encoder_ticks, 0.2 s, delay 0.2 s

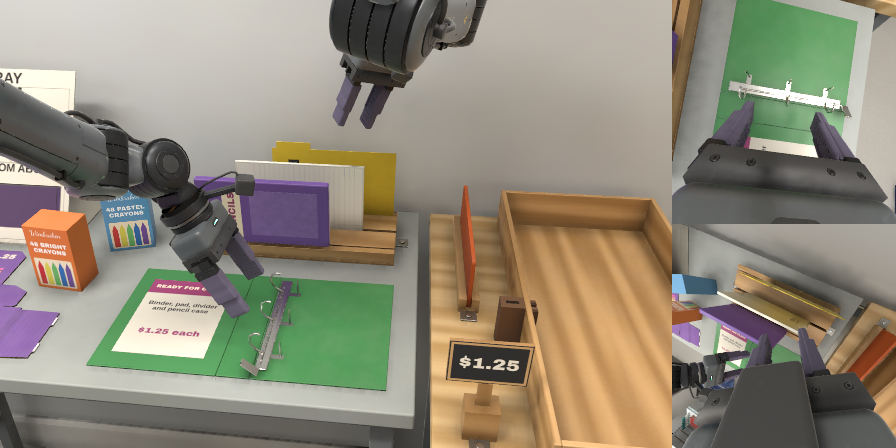R joints 10 -8 28 79 -74 -80 24, 461 -197 1007, 13 35 -93, 41 -87 -27, 40. L joints -12 -8 -12 65 -32 -49 117, 238 -34 840, -7 -49 -87, -99 14 0, 80. Torso joints 728. Base. Camera -509 -149 1386, 86 -2 -51, -2 -100 0
2164,1954,2363,2952,1208,1139,2322,40,1916,1960,1914,2787,1684,1486,3382,80,728,0,0,2048

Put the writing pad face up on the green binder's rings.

2166,2021,2265,2894,1204,1245,2164,40,1915,1960,1914,2788,1685,1485,3383,80,728,0,0,2048
